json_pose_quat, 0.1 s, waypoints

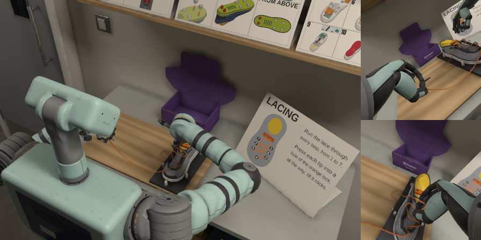R 496 10 158, -15 38 -91, 96 -16 -22, 3, tips 15 28 90, 16 51 92, 6 37 63. L 399 254 157, 17 -31 -94, -98 8 -21, 0, tips 15 -33 90, 17 -44 91, 5 -38 53. Base. Camera -366 -492 1150, 66 37 -65, 49 -87 0
{"right": {"position": [0.496, 0.010, 0.158], "rotation": [0.198, -0.759, -0.617, -0.064], "gripper": 0.003, "thumb": [0.015, 0.028, 0.090], "index": [0.016, 0.051, 0.092], "middle": [0.006, 0.037, 0.063]}, "left": {"position": [0.399, 0.254, 0.157], "rotation": [0.040, 0.655, -0.734, 0.175], "gripper": 0.000, "thumb": [0.015, -0.033, 0.090], "index": [0.017, -0.044, 0.091], "middle": [0.005, -0.038, 0.053]}, "base": [0.000, 0.000, 0.000]}

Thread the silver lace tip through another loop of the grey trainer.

{"right": {"position": [0.500, 0.069, 0.154], "rotation": [0.224, -0.701, -0.675, -0.056], "thumb": [0.015, 0.029, 0.090]}, "left": {"position": [0.442, 0.182, 0.119], "rotation": [0.044, 0.675, -0.707, 0.206], "thumb": [0.016, -0.044, 0.084], "index": [0.018, -0.034, 0.084]}, "base": [0.000, -0.001, 0.001]}
